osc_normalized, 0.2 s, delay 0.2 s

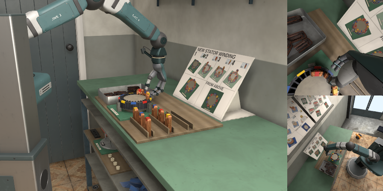R 404 -465 96, -31 51 -80, 41 -68 -60, 28, tips 15 24 125, 24 67 125, 7 67 125. Base. Camera -871 -470 462, 96 3 -29, 3 -100 -1

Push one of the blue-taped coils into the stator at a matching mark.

[0.002, 0.001, 0.082, 0.000, 0.000, 0.000, 0.53, 0.000, 0.007, -0.005, 0.000, 0.000, 0.000, 0.000, 0.000, 0.000, 0.000, 0.000, 0.000]
